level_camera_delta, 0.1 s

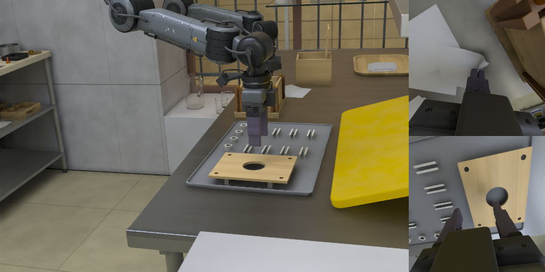R 99 437 1179, 0 100 0, -32 0 -95, 62. L 189 501 1812, 0 100 0, -88 0 -48, 2. Base. Camera 523, -2 34 94, 100 7 0

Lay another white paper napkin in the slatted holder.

R500500500 L501457499499500496498 B500500500
